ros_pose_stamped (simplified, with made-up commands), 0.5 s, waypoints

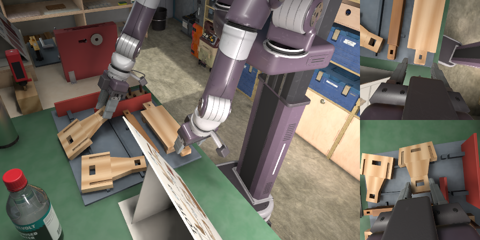R 594 63 106, 45 13 -89, 28 -96 0, 47. L 370 260 80, 9 -41 -91, -97 -22 0, 62. Camera 594 810 656, -26 -73 -63, -95 30 4
right_pose: {position: {x: 0.5941, y: 0.0630, z: 0.1057}, orientation: {x: -0.961, y: -0.137, z: -0.237, w: 0.033}}
right_gripper: {position: 0.0473}
left_pose: {position: {x: 0.3702, y: 0.2601, z: 0.0804}, orientation: {x: 0.763, y: -0.608, z: 0.169, w: 0.137}}
left_gripper: {position: 0.0620}

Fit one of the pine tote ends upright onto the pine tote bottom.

right_pose: {position: {x: 0.6284, y: 0.0731, z: 0.1468}, orientation: {x: -0.946, y: -0.136, z: -0.291, w: 0.039}}
right_gripper: {position: 0.0470}
left_pose: {position: {x: 0.3704, y: 0.2600, z: 0.0804}, orientation: {x: 0.763, y: -0.608, z: 0.169, w: 0.136}}
